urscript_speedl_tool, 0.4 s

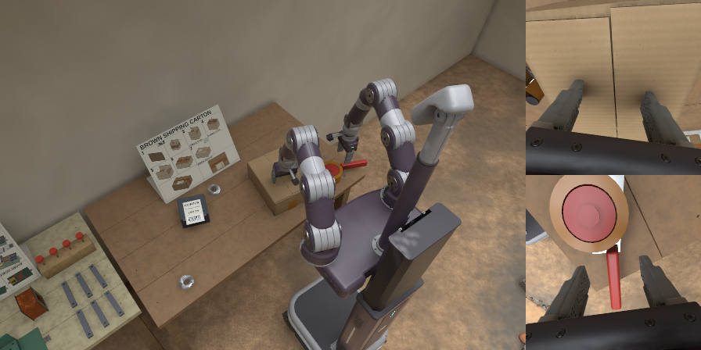R 364 1382 1206, -2 100 1, -32 -1 95, 65. L 77 1376 1069, -6 97 22, -97 0 -25, 75. Base. Camera 1494, -1 78 62, 100 1 0

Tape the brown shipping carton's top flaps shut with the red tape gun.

speedl(in_tool([-0.017, -0.005, 0.002, 0.02, -0.01, 0.20]), a=5) # right
rq_move(79) # right
speedl(in_tool([0.000, 0.000, 0.000, 0.00, 0.00, 0.00]), a=5) # left
rq_move(52) # left
set_base([0.000, 0.000, 0.000])
